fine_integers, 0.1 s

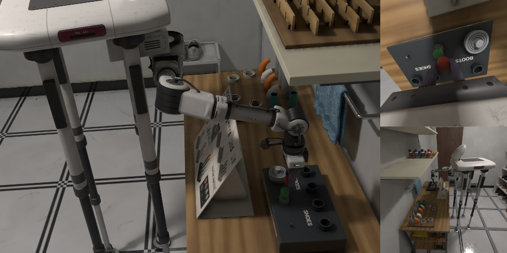R 527 -464 142, 0 1 -100, 21 98 1, 31. Base. Camera 47 -1393 1091, 15 80 -58, 97 -23 -7
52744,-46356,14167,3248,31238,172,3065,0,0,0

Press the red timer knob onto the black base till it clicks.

50940,-51648,14167,3256,31241,92,2084,-1,1,0
